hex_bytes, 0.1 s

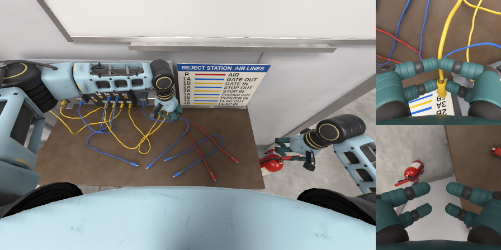R 390 545 162, 0 100 0, -95 0 31, 20, tips 19 -18 109, 19 18 109, -19 18 109, -19 -18 109. L -81 515 318, -1 100 -2, -88 0 47, 0, tips 19 5 108, 19 -6 108, -19 -7 108, -19 17 105. Base. Head 1 62. Camera 676, 0 88 47, 100 0 0

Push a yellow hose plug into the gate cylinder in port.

8048047FE800800800D148008008008008008008008008008008008007888B17868077E3719FF7800800800800800800800800800800800800800800800800800
